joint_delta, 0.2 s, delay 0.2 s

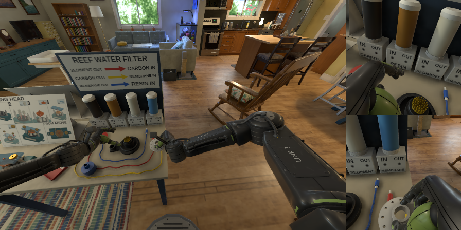R joints 81 16 -113 108 18 -65 148, 470 82 93, 17 58 -80, 96 -27 1, 16, tips 16 24 124, 15 66 125, 6 45 62, -10 43 56, -22 41 51. L joints 41 80 -68 120 12 -36 132, 485 305 121, 43 -56 -71, -79 -61 0, 96, tips 15 12 123, 24 -104 125, 6 -106 126, -10 -40 66, -22 -39 59. Torso joints 447. Base. Head 0 42. Camera 106 2 622, 74 0 -67, 0 -100 0

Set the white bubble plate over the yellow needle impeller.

R500500500501500500500485t501517495i502483494m500500500r500500500l500500500 L510516501559549340487497t500495502i500503501m500505500r500500500l500500500 B500500500
